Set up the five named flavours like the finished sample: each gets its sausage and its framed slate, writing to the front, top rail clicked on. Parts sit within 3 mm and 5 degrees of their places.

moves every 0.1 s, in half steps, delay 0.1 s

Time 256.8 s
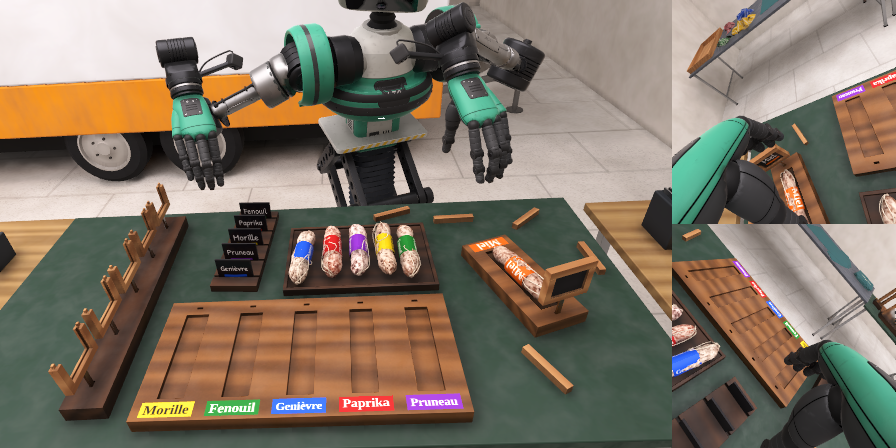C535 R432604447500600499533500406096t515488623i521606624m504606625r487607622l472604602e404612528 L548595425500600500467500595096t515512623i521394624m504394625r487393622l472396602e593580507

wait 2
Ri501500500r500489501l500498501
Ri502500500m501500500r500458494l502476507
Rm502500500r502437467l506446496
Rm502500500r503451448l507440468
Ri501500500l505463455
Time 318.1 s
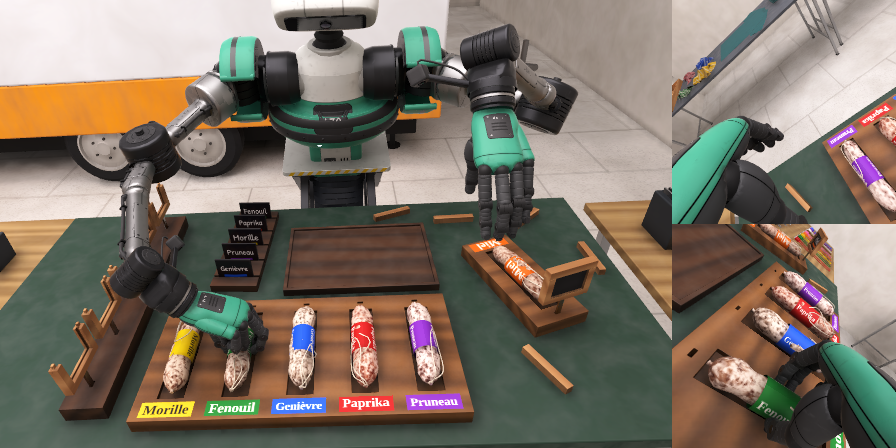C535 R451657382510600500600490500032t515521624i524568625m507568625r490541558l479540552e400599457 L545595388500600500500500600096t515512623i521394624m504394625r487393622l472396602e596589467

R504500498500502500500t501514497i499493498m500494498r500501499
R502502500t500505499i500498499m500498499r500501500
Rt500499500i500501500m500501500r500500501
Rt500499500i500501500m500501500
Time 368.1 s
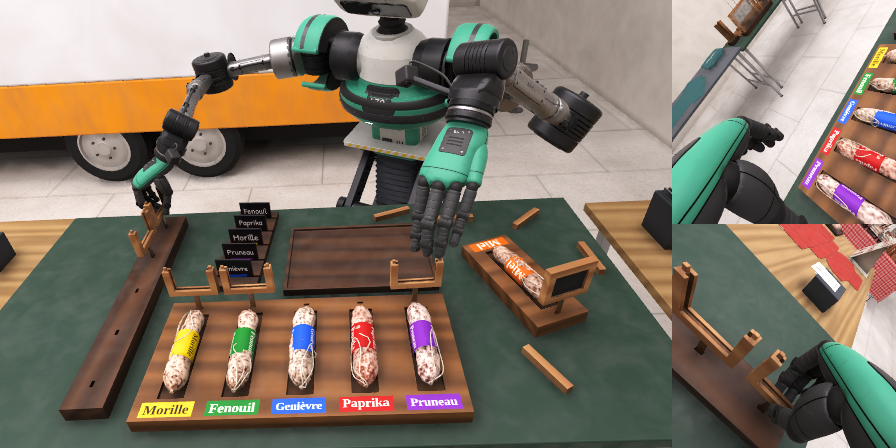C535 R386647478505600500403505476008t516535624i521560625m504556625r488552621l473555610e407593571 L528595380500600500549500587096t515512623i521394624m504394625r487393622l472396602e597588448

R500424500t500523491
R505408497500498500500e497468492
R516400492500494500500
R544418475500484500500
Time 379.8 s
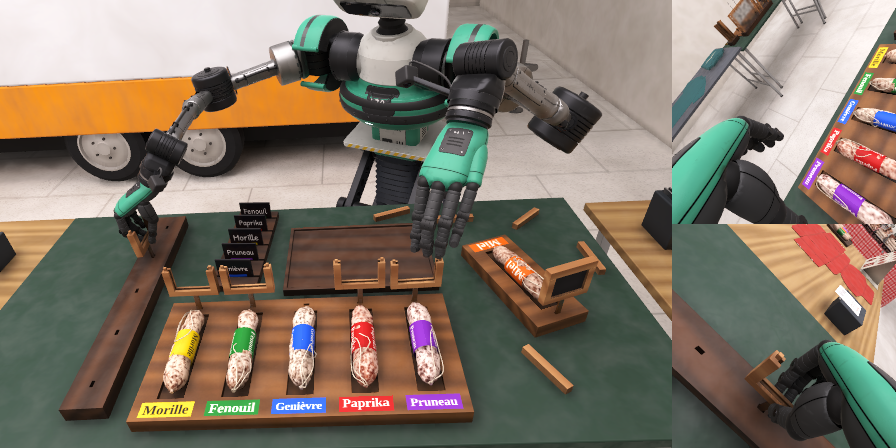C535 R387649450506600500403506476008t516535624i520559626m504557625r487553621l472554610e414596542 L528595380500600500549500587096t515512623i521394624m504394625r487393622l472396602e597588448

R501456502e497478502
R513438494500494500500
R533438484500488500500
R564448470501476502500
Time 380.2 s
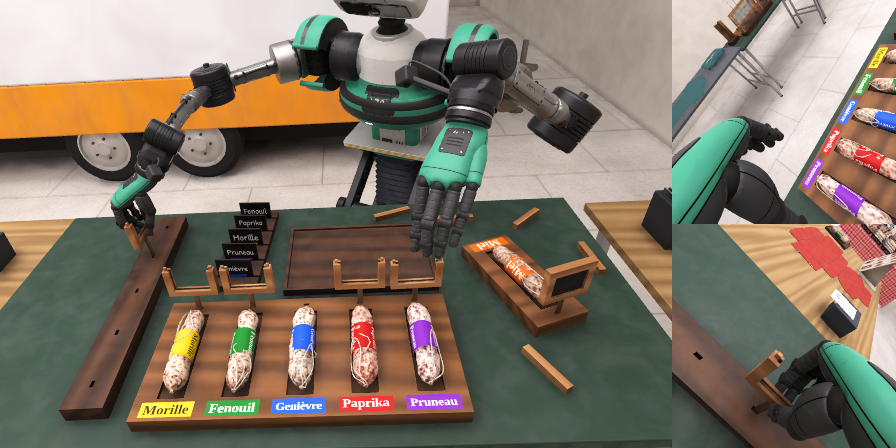C535 R389641449506600500404506473008t516535624i520560626m504557625r487553621l472554610e414592542 L528595380500600500549500587096t515512623i521394624m504394625r487393622l472396602e597588448

R590456459499466503500t500525489m501493497r501497499
R603464453499462503500e511486477
R604462452499462503500e514484470
R604462452501462502500e518484465
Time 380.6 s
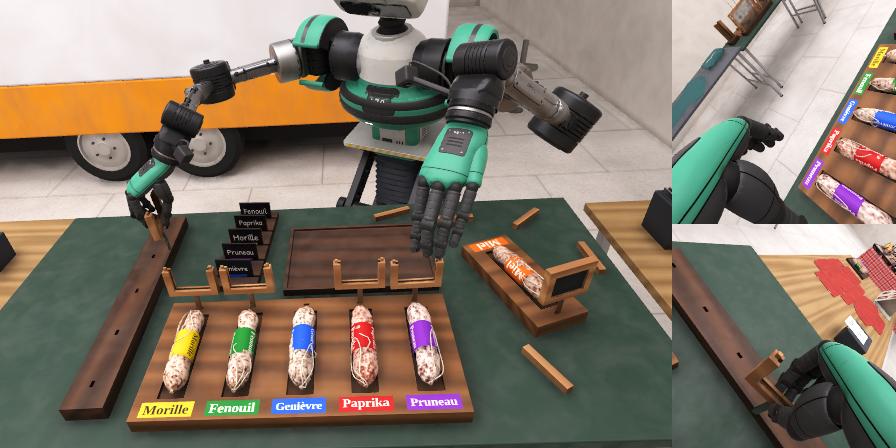C535 R406632441504600501412504453008t516535624i520560626m504557625r488553621l472554610e416589537 L528595380500600500549500587096t515512623i521394624m504394625r487393622l472396602e597588448

R604464452500462500500e522488463
R603462453498462501500e523486462
R603462453498462501500e527486460
R604464455498462501500e530486458
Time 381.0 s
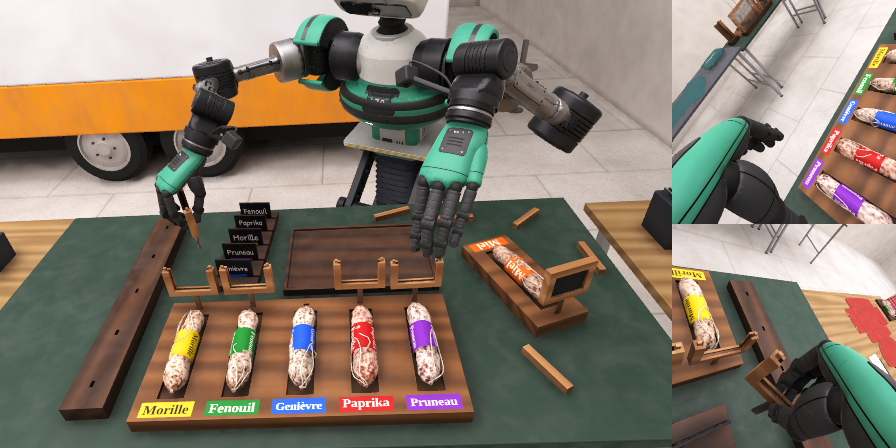C535 R427625432502600501428502431008t516535624i520560626m504557625r488553621l472554610e421587529 L528595380500600500549500587096t515512623i521394624m504394625r487393622l472396602e597588448

R603462453498460501500e535484457
R604462452498460501500e540484454
R603464453498462501500e544484454
R602472456498462501500e545488455
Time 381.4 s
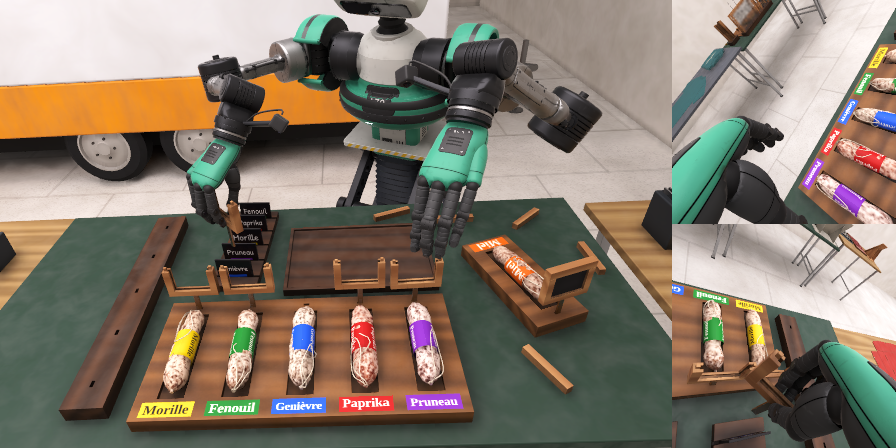C535 R448617422501600501449501414008t516535624i520560626m504557625r488553621l472554610e429584520 L528595380500600500549500587096t515512623i521394624m504394625r487393622l472396602e597588448

R596478457498460501500e544490461
R586496461498458501500t499525490i500483493m500493497
R575512465497458499500
R560534472497458499500
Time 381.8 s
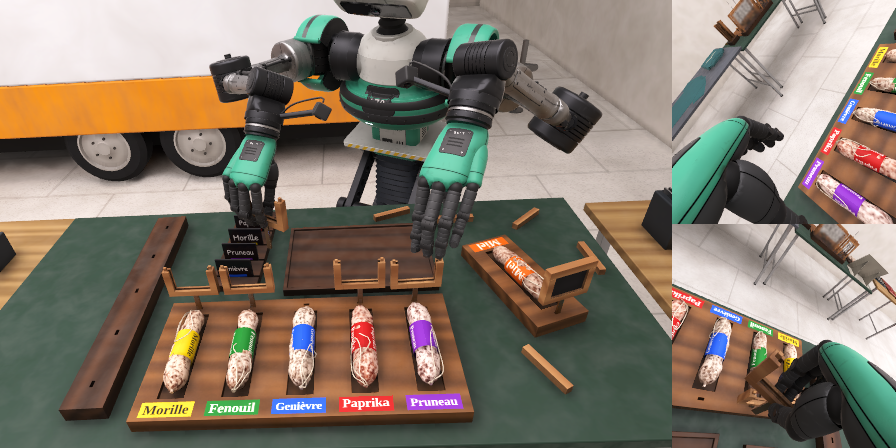C535 R466615414500600500475500403008t516535624i521559626m504557625r488553621l472554610e437583513 L528595380500600500549500587096t515512623i521394624m504394625r487393622l472396602e597588448

R549552477497458499500
R534574483498458501500
R524588490500460500500
R511588495499466498500e499542506
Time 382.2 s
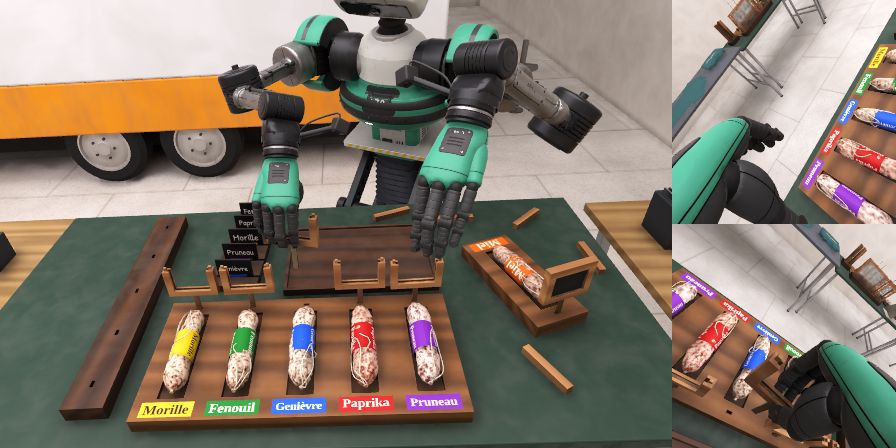C535 R476626409500600499504499400008t515534624i521559626m504557625r488554622l472554610e440591511 L528595380500600500549500587096t515512623i521394624m504394625r487393622l472396602e597588448

R503574498499474498500
R500542500497486499500
hold
R500500500
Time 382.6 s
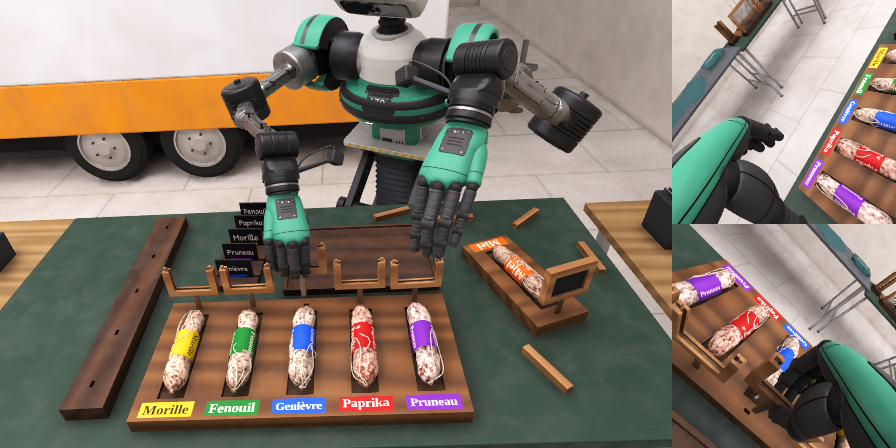C535 R477639409501600498519497402008t515534624i521559626m504557625r488554622l472554610e440596512 L528595380500600500549500587096t515512623i521394624m504394625r487393622l472396602e597588448

R500498500500500500500
Ri499485495m501494498r500496498
hold
R500508500
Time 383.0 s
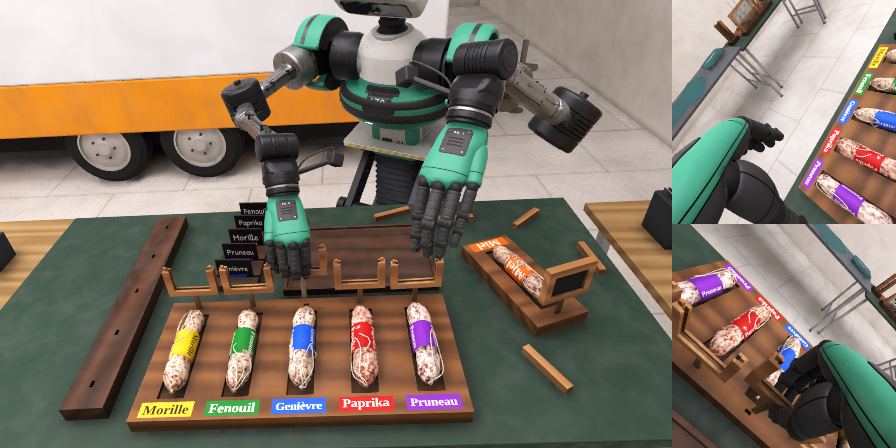C535 R477639409501600498519497402008t515535624i520559626m504557626r487553621l472554610e440596512 L528595380500600500549500587096t515512623i521394624m504394625r487393622l472396602e597588448

R502522499502498499500i500484493
R503530498
R502526499
R500516500
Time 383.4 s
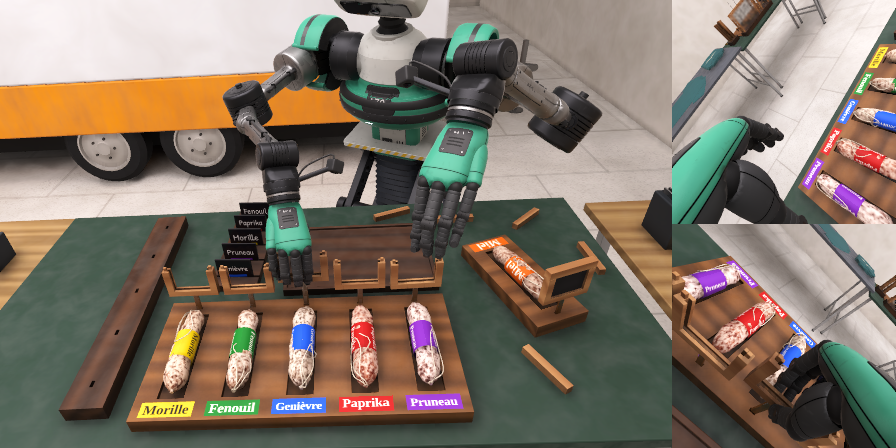C535 R478643408502600498520498402008t515534624i522559626m505557626r487554621l472554610e441598512 L528595380500600500549500587096t515512623i521394624m504394625r487393622l472396602e597588448

R501508502
hold
hold
R500498500
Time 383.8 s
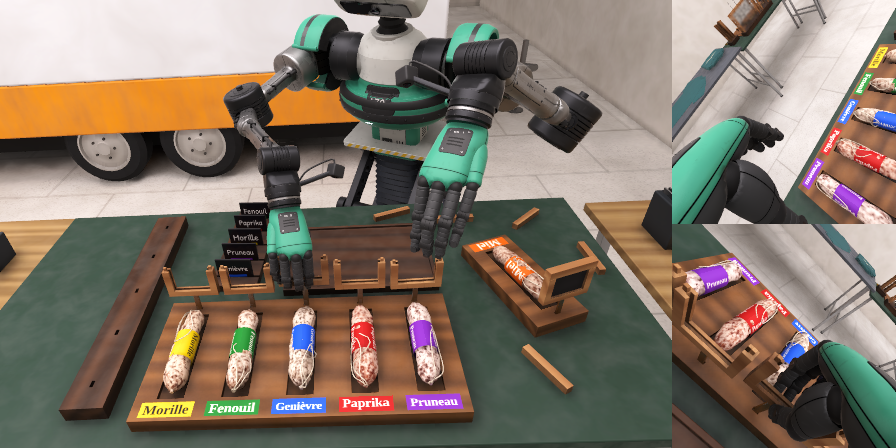C535 R478644409501600498520498402008t515534624i522559626m505557626r487554621l472554610e441599512 L528595380500600500549500587096t515512623i521394624m504394625r487393622l472396602e597588448

R500500500
R500506500
R498512501499502498500
R498518501
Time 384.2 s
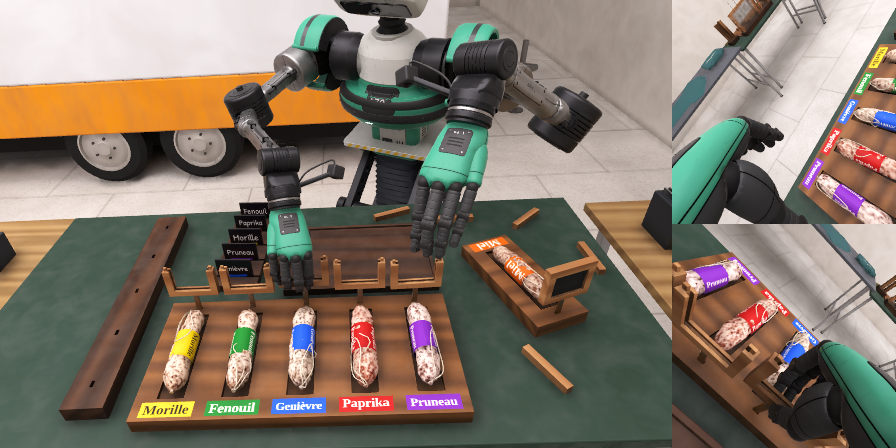C535 R478646409502600498519498402008t515534624i522559626m505557626r487554621l472554610e441599512 L528595380500600500549500587096t515512623i521394624m504394625r487393622l472396602e597588448

R498518501499502498500t500519493i499489496m500495497r501497498
R500512500500502500500t500507498i500496499m500498499r500499500
Rt500499500i500501500m500501500r500501500l500501500
Rt500499500i500501500m500501500r500501500l500502500
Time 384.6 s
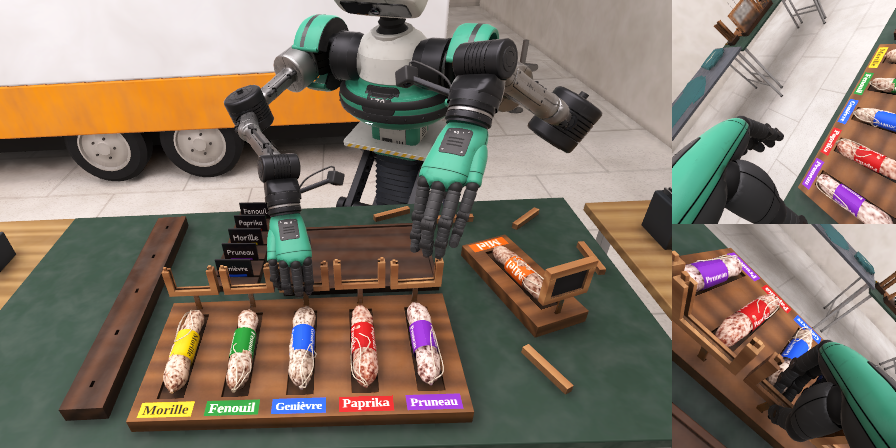C535 R477648409502600498518497402011t516533625i522560626m504557626r487554622l472554610e441600512 L528595380500600500549500587096t515512623i521394624m504394625r487393622l472396602e597588448

Rt500499500i500502500m500502500r500502500l500503500
Rt500498500i500502500m500503500r500503500l500503500
Rt500495500i500505500m500507500r500507500l500506500
Rt500494500i500506500m500508500r500510500l500510500
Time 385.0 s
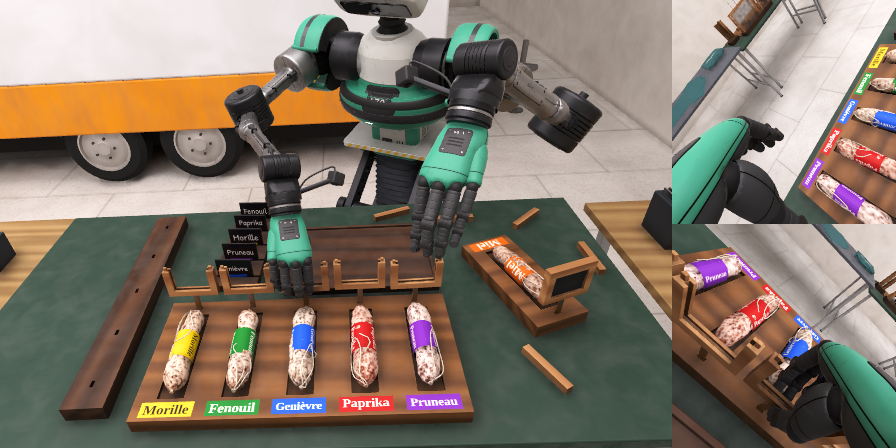C535 R477648409502600498518498402017t516530625i522563626m504561626r487558621l472558610e441601512 L528595380500600500549500587096t515512623i521394624m504394625r487393622l472396602e597588448

R501498502t500497500i499504500m500505500
Rl500507500
hold
Ri500499500
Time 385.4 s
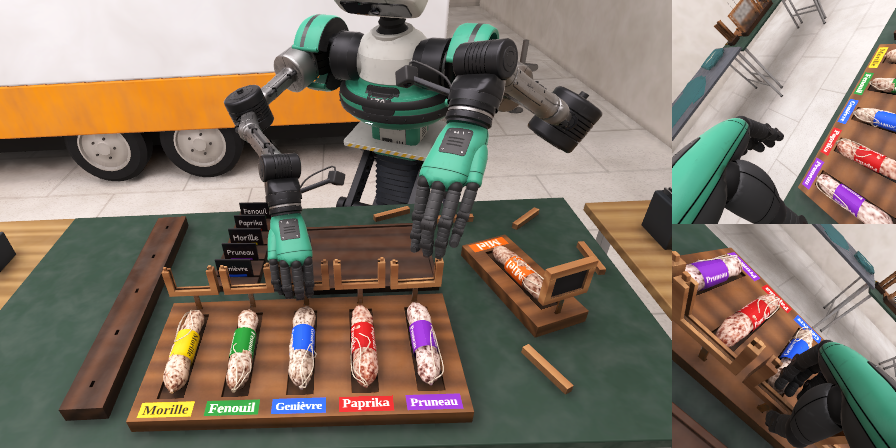C535 R478648409502600498518498402025t516527625i521567626m504566626r487566622l472568610e441601513 L528595380500600500549500587096t515512623i521394624m504394625r487393622l472396602e597588448

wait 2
R500478500
R500456500
R501432502
R501422502e493462497
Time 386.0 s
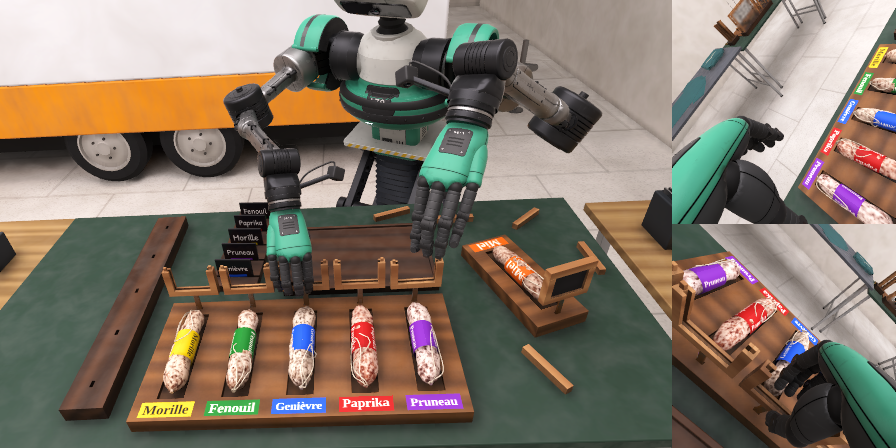C535 R477643409502600498518498402024t516527625i521566626m504566626r487566622l472569610e440598512 L528595380500600500549500587096t515512623i521394624m504394625r487393622l472396602e597588448

R501414502e497456495
R501416502e500458496
R503424501
R501440502
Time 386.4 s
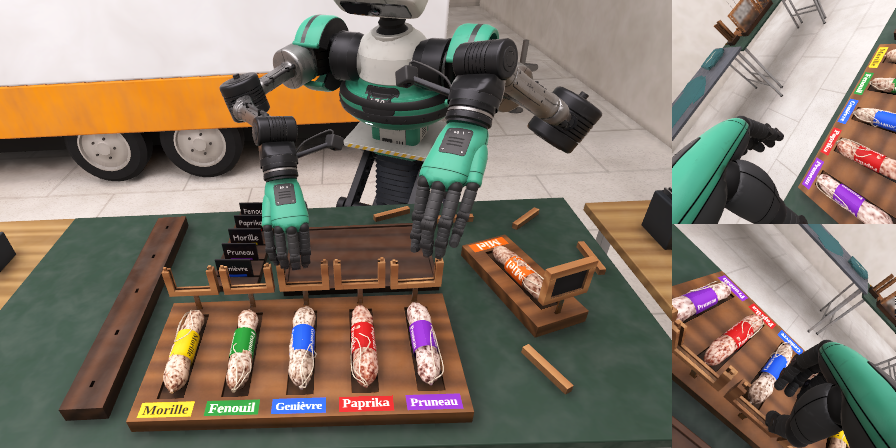C535 R477626409502600498518497402024t516527625i521566626m504566626r487566622l472569610e440590511 L528595380500600500549500587096t515512623i521394624m504394625r487393622l472396602e597588448

R500464500
R500486500
hold
hold
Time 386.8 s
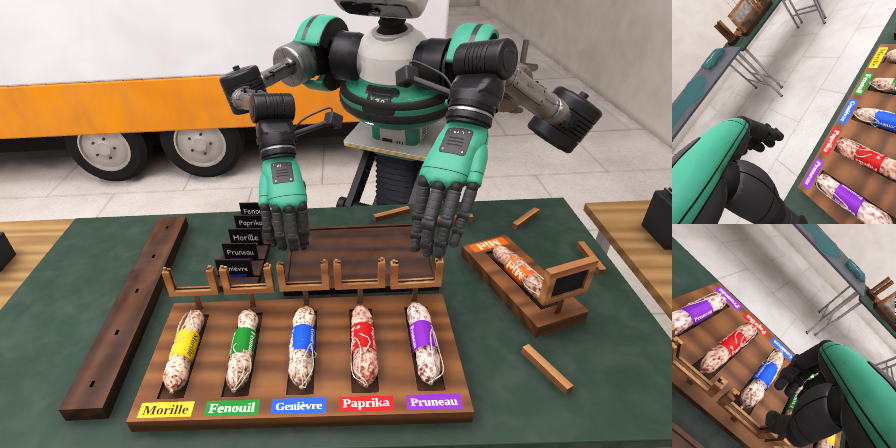C535 R477620409502600498518498402024t516527625i521566626m504566626r487566622l472569610e441588511 L528595380500600500549500587096t515512623i521394624m504394625r487393622l472396602e597588448

Ri500501500
Rt499496501i500506501m500502500
Rt499484502i501519502m500512502r501489493l502495498
Rt499471501i502527501m501526502r502477476l505479488
Rt500468497i503531497m502532499r503475457l507470469
Rt501477496m502527497r501489459l505479459
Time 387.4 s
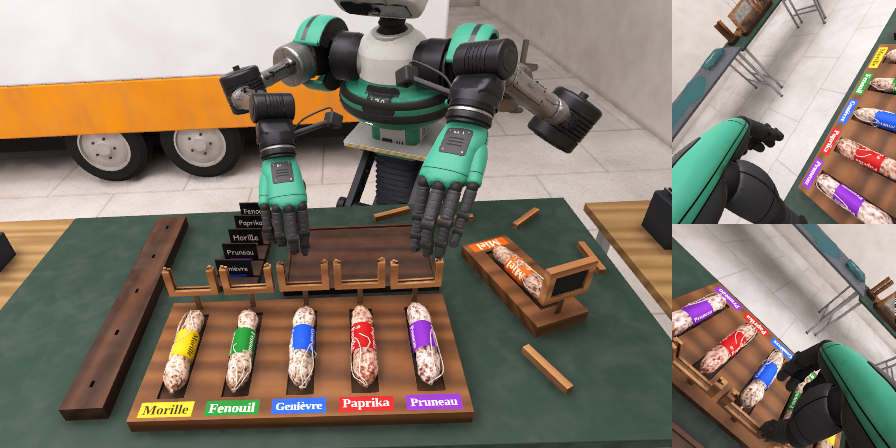C535 R477620409502600498518498402069t514504627i522590628m505586628r489547604l476552602e441588511 L528595380500600500549500587096t515512623i521394624m504394625r487393622l472396602e597588448

Rr500498472l501493466
Rt500496499i500503499m500506499r500500491
Rr500500498l500500496
R499500506t500503501i500494501m500497500r501500498l500501498 L503498498
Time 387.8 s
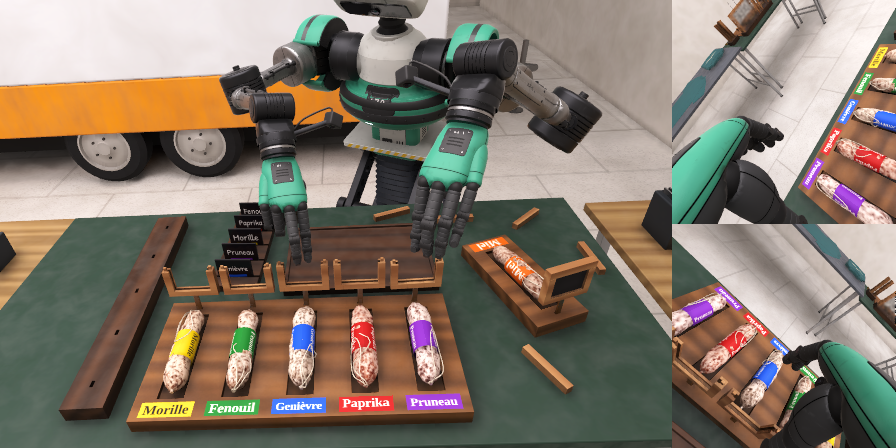C535 R477620409502600498518498402096t515488623i524605624m506606625r490540569l479538561e441588511 L528595380500600500549500587096t515512623i521394624m504394625r487393622l472396602e597588448

R489506523500502500500t500509501i500488501m500491500 L523498488
R479512546500504500500t500512501i500486501m500488500r500500498 L548498475
R467518565500506500500t500512500i500489500m500488500 L575500461
R465520573500506500500t500511500i500489500m500488500 L588500452e531494512
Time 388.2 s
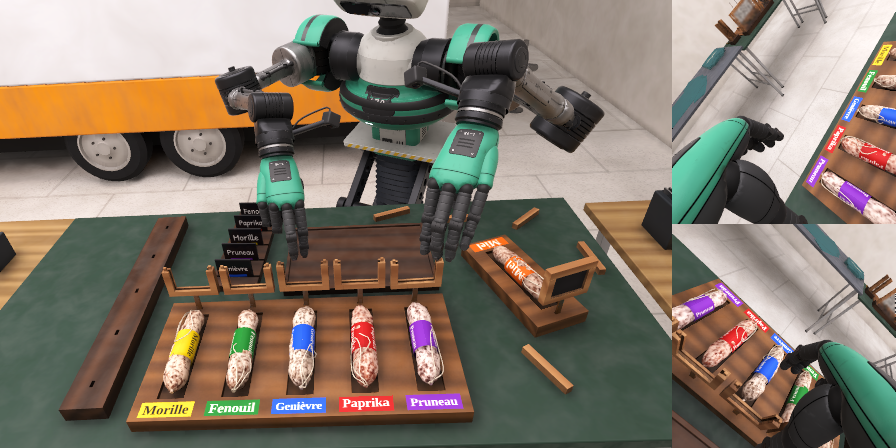C535 R475622414502600498517497401080t515499625i524591626m506596625r490540566l478539560e433590517 L534595377500600500549500587096t515512623i521394624m504394625r487393622l472396602e600588449

R462522575502508499500t500512500i500489500m500488500 L585500455e528490511
R463522577503508501500t500513500i500489500m500488500 L567498463
R463522577503506501500t500511500i500488500m500488500 L537500480
R461522578503506501500t500510500i500488500m500488500e452506570
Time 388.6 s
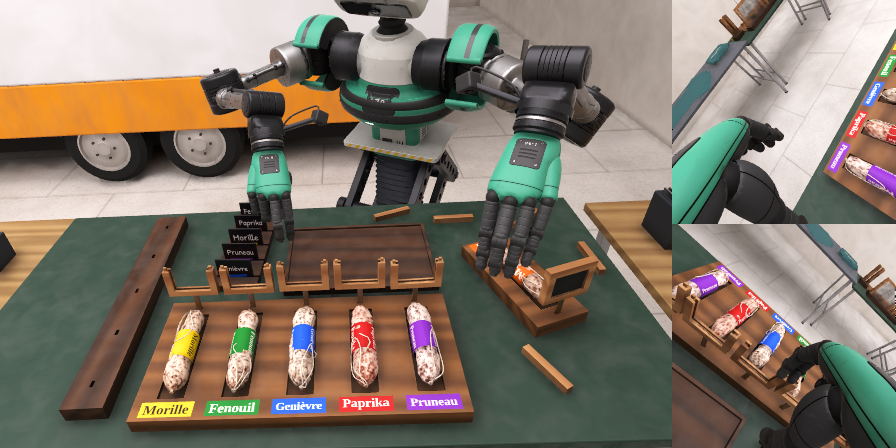C535 R467626430501600498511497401050t515514625i524577626m506580625r490540566l478539560e421594530 L549595369500600500549500587096t515512623i521394624m504394625r487393622l472396602e604586450

R461522578502506499500t500509500i500494500m500488500
R463520577502506499500t500509500i500495500m500495500 L499498503
R465522576503506501500t500503500m500496500
R463520577503506501500t500504500
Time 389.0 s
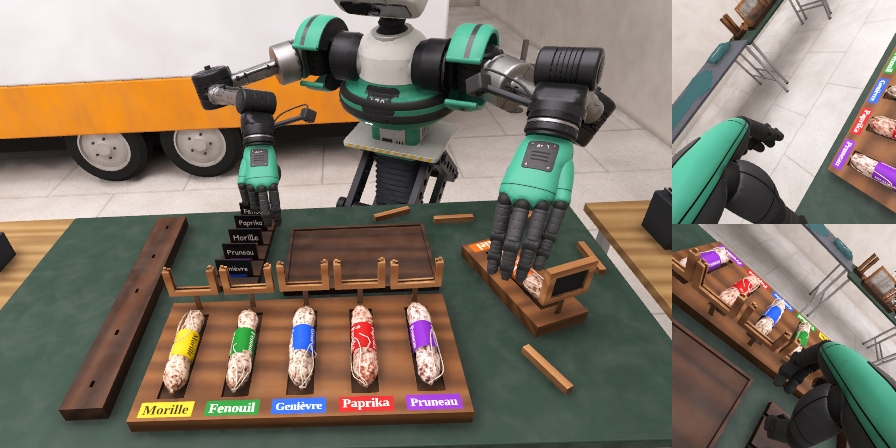C535 R460630445501600498507498400028t515525625i524568626m506569625r490540566l478539560e413595545 L550595368500600500549500587096t515512623i521394624m504394625r487393622l472396602e604586450

R463522577503506501500t500505499i499496499m500496499r500500499l501500499
R462520575500506500500t500502500i500500499m500499500
R462520575501506502500i500501500
R463520577503508501500
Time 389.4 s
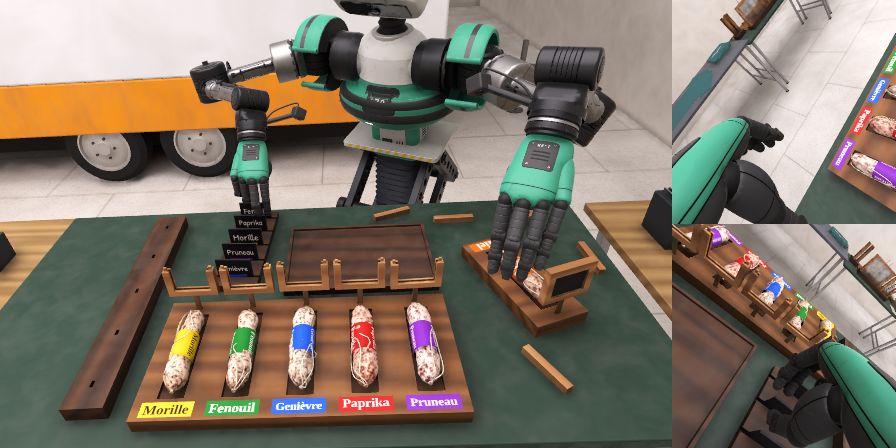C535 R452634460501600498503498400022t515528624i523565625m506566625r490540566l479539559e408596562 L550595368500600500549500587096t515512623i521394624m504394625r487393622l472396602e604586450

R463520577503508501500
R465522576502506499500r500500501
R465520576502506499500
R465520576502506499500
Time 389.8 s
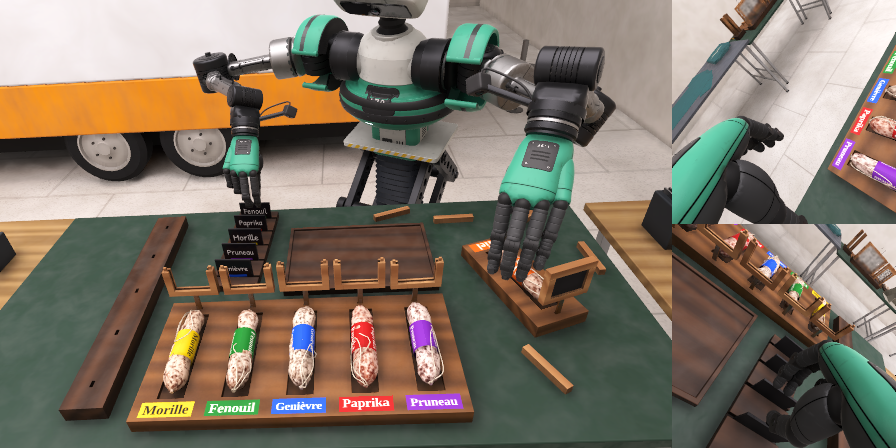C535 R445639476500600499498499400024t515527625i524567625m506566625r490540566l479539559e408594580 L550595368500600500549500587096t515512623i521394624m504394625r487393622l472396602e604586450

R466518570502506499500
R470516558500504500500
R482510535501504502500
R492504514
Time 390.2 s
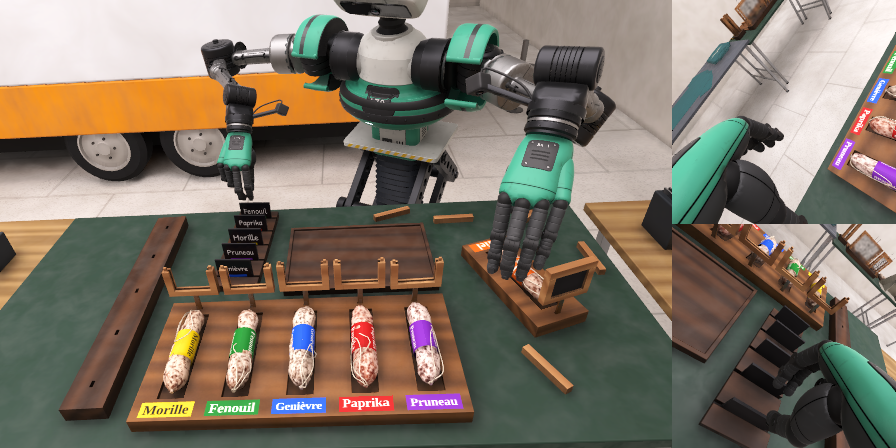C535 R439642489500600499494499400024t515527625i524567625m506566625r490540566l479539559e410589594 L550595368500600500549500587096t515512623i521394624m504394625r487393622l472396602e604586450

hold
hold
hold
R499514498502496496500t500502500i500499500
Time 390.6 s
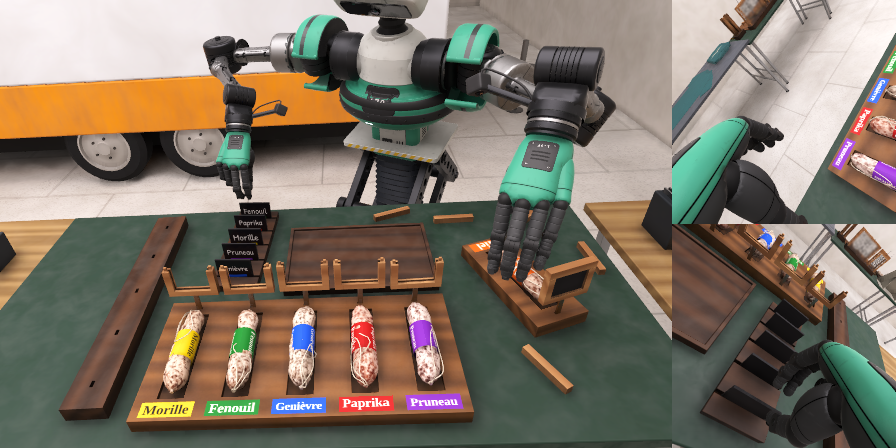C535 R438642489500600500494500400024t515527625i524567625m506566625r490540566l479539559e410589594 L550595368500600500549500587096t515512623i521394624m504394625r487393622l472396602e604586450

R500528496506494494500t500506498i500497499m500497499r500500499
R500540496506496494500t500503500i500498500m500498500
R499540498t500503500m500499500
R498538501t501507498i499496499m500497499r500501498l500500499
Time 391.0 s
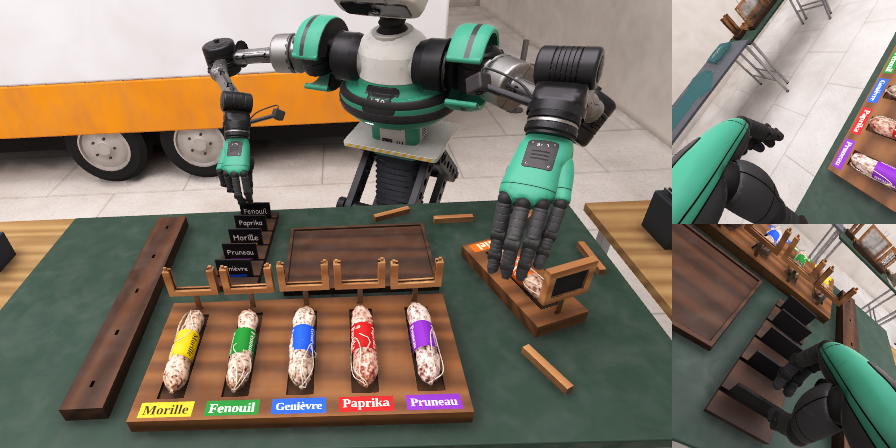C535 R438648489503600503496503400018t515531624i524564625m506564625r490540566l479539559e410591592 L550595368500600500549500587096t515512623i521394624m504394625r487393622l472396602e604586450

R500530500t500499500i500499500m500499500r500500501l500500501
R501518502t500504499i500497499m500497499r500500499l500500499
Rt499496502i501500501m500500501r500500501l500500501
Rt500502500i500499500m500499500l500499500
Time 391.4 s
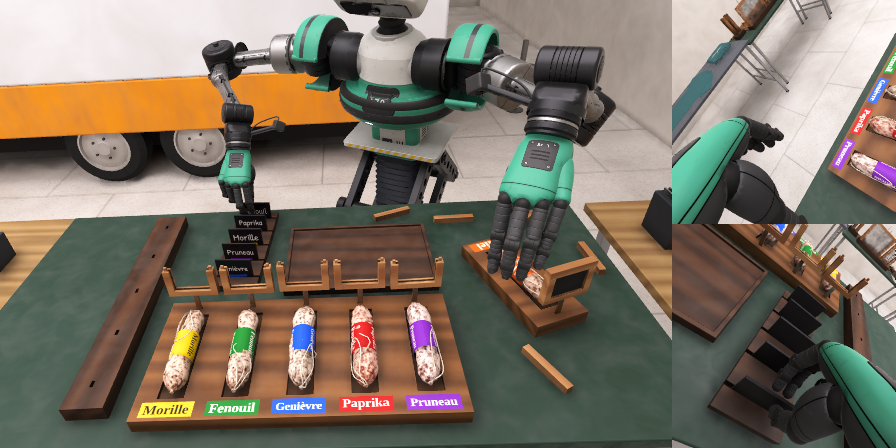C535 R438653489503600503496503400012t515535623i523562625m506562624r490540565l479539559e410592592 L550595368500600500549500587096t515512623i521394624m504394625r487393622l472396602e604586450

Rt500499501m500500501l500500501
R500500500t500504500i500495500m500496500
Ri500496500m500496500
Rt500504500i500496500m500495500
Rt500504500i500495500m500495500
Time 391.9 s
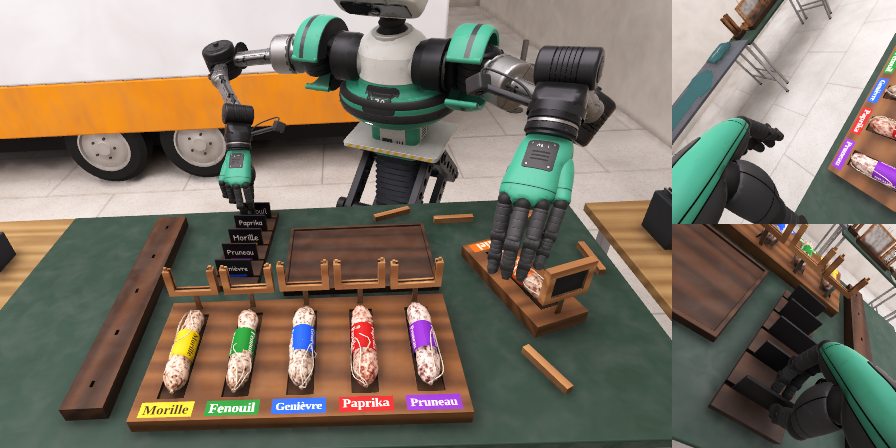C535 R438653489503600503496503400007t515537624i524558625m506558625r490540566l478539560e410592592 L550595368500600500549500587096t515512623i521394624m504394625r487393622l472396602e604586450

Rt500504500m500495500
Rt500504500i500495500m500495500
Rt500504498i499499499m500499499
R500500500t501511496i499496498m500497497r500500498l501500498
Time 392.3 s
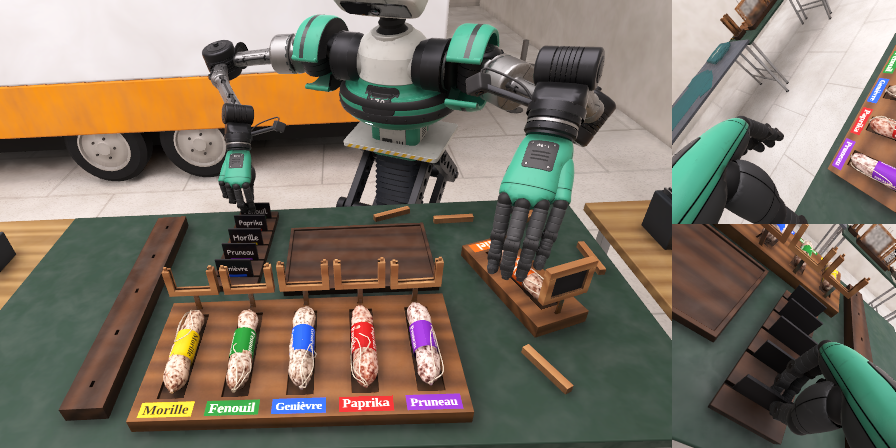C535 R438653489503600503496503400001t515538625i524554626m506554626r490540566l478539560e410592592 L550595368500600500549500587096t515512623i521394624m504394625r487393622l472396602e604586450

Rt502517493i498494497m499494496r500500497
Rt502517494i498492497m499492496r500500497l501500497
Rr500500497
Rt502515494r500500497l500500498
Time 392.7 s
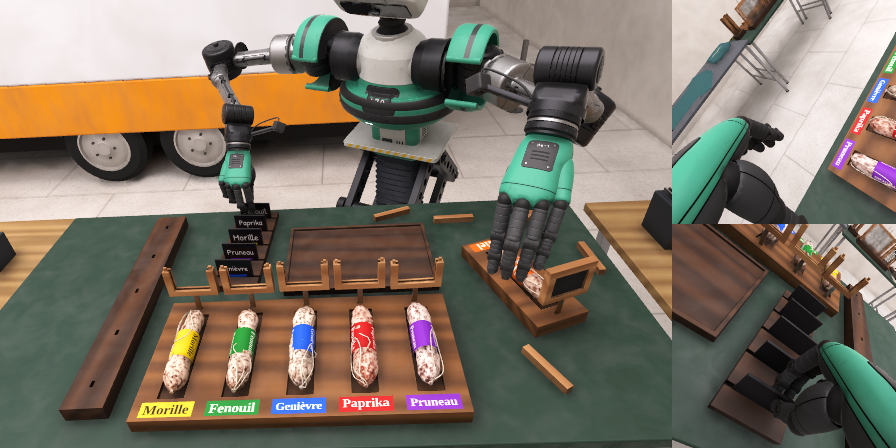C535 R438654489503600503496503400000t515540624i523555625m506555625r490540563l479539557e410592592 L550595368500600500549500587096t515512623i521394624m504394625r487393622l472396602e604586450

Rr500500497l500500498
Rr500500497l500500498
hold
R500488500r500501497l500501498
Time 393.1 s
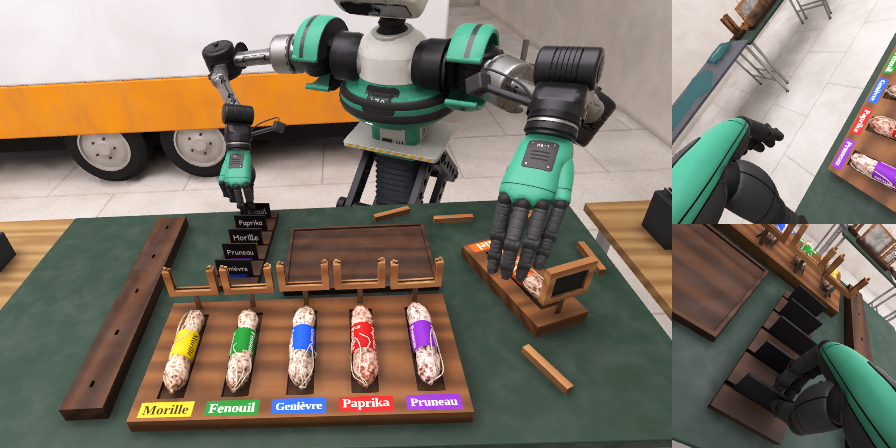C535 R438654489503600503496503400000t515540624i523555625m506554625r490540560l479540554e410592592 L550595368500600500549500587096t515512623i521394624m504394625r487393622l472396602e604586450

R500468500
R502442487
R504422469498498501500t501515494r499501499l500501498e492490472
R507412451
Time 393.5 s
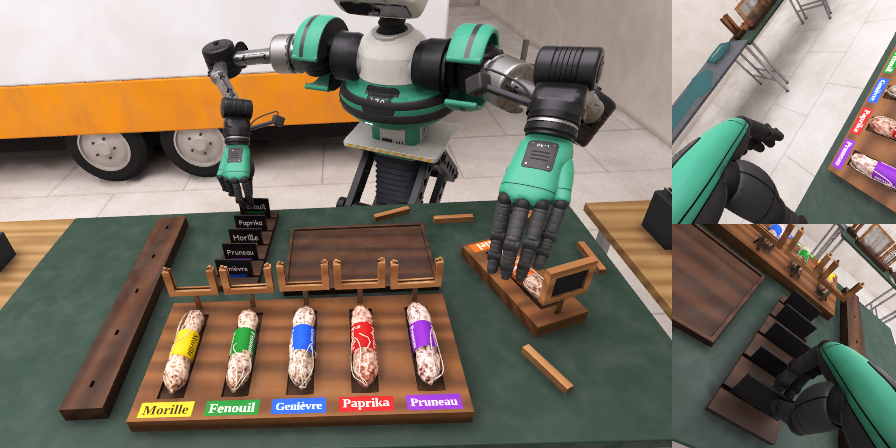C535 R438646487503600502496502400000t515540624i523555625m506554625r490541557l478541553e409591590 L550595368500600500549500587096t515512623i521394624m504394625r487393622l472396602e604586450

R508406441498498501500
R509408435r500501499
R509408431497500499500
R512416424496498500500
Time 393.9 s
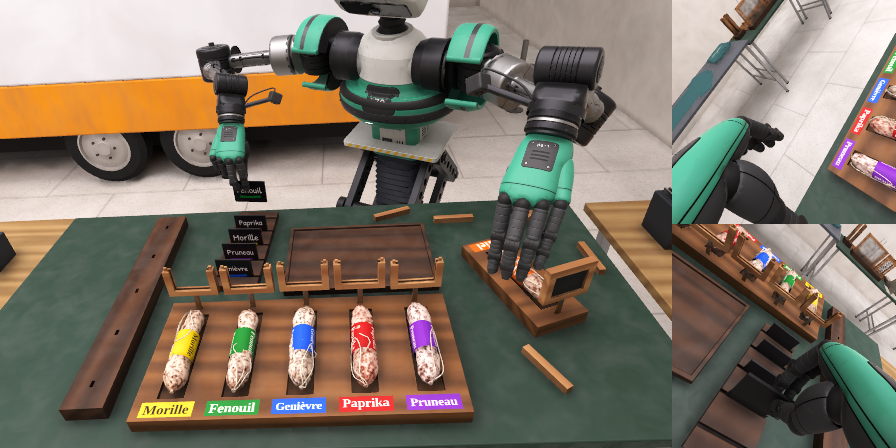C535 R440628475502600501497502400000t515540624i523555625m506554625r490542556l478541551e407591575 L550595368500600500549500587096t515512623i521394624m504394625r487393622l472396602e604586450

R512426417e504484404
R514444404497498502500e509484400
R513462396
R514482390497498502500
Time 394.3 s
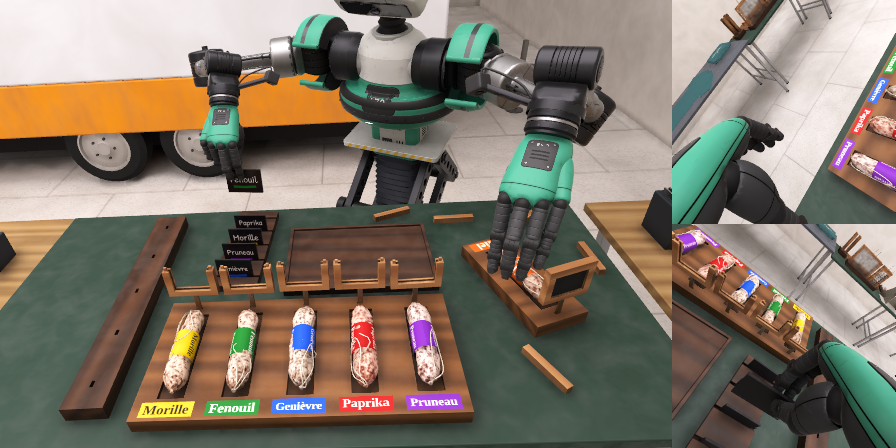C535 R442615457502600499499499400000t515540624i523555625m506554625r490542556l478541551e409588555 L550595368500600500549500587096t515512623i521394624m504394625r487393622l472396602e604587450

R513494388
R514506390496500500500
R514512390494500501500
R513518388e552496416
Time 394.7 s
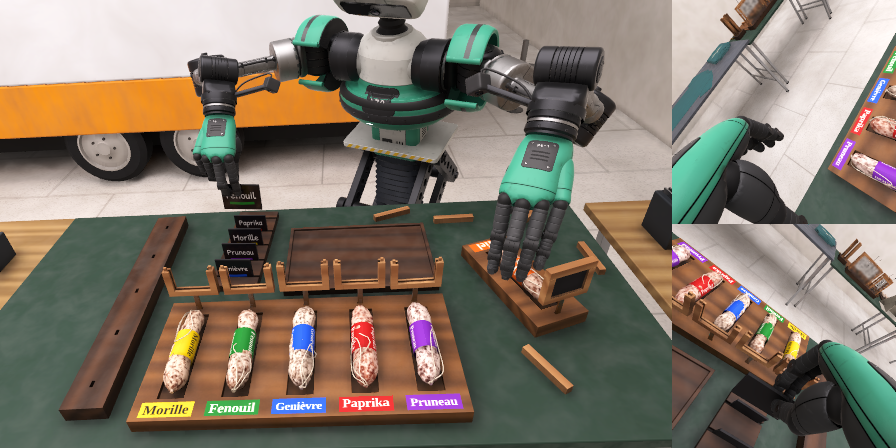C535 R445614435502600498499498400000t515540624i523555625m506554625r490542556l478541551e417588535 L550595368500600500549500587096t515512623i521394624m504394625r487393622l472396602e604587450

R513522388495498503500
R511524399
R510524418
R506518445496500500500
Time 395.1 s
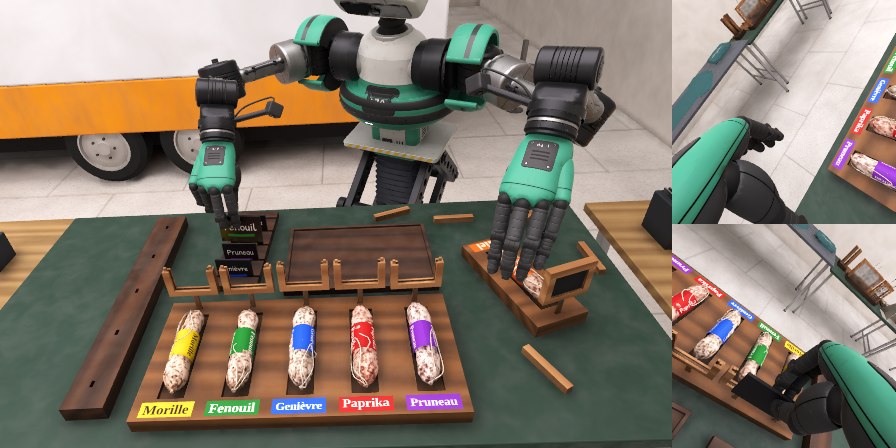C535 R448618414501600497501497400000t515540624i523555625m506554625r490542556l478541551e429587520 L550595368500600500549500587096t515512623i521394624m504394625r487393622l472396602e604587450

hold
hold
R497500502
hold
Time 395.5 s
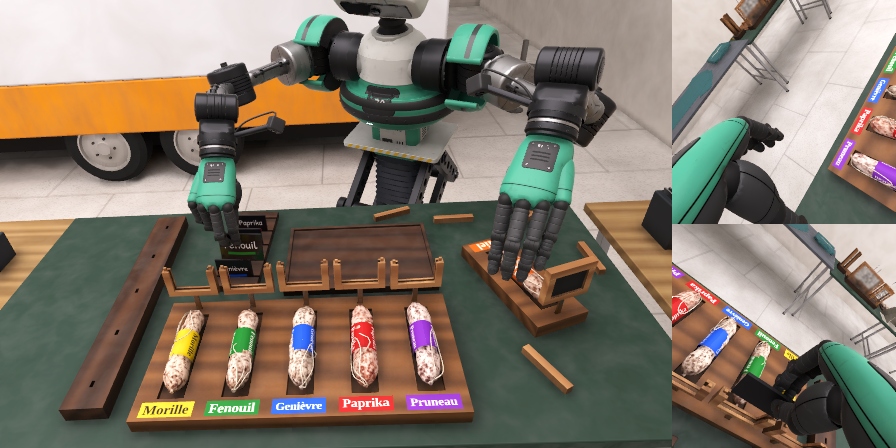C535 R448620409501600496501495400000t515540624i523555625m506554625r490542556l478541551e432587518 L550595368500600500549500587096t515512623i521394624m504394625r487393622l472396602e604586450

hold
R499506498498496497500
R498512497497494492500
R496518498497494492500
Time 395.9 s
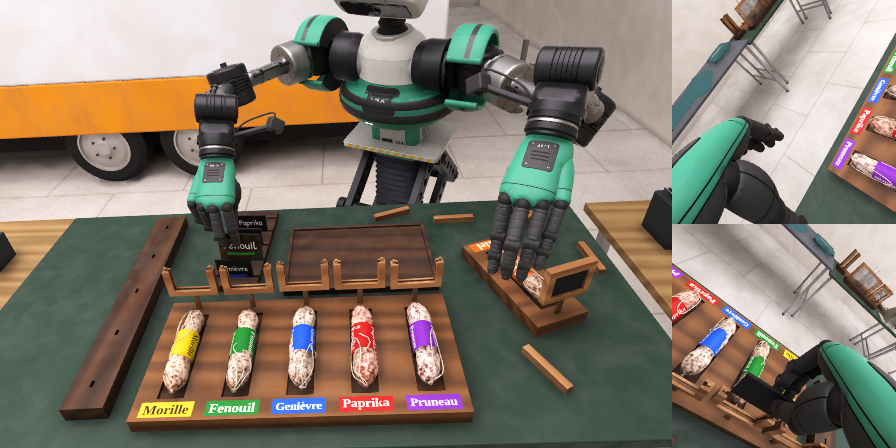C535 R448621409502600495502494400000t515540624i523555625m506554625r490542556l478541551e431589518 L550595368500600500549500587096t515512623i521394624m504394625r487393622l472396602e604586450

R499520498499494494500
R500518500500496496500
R500516500
hold
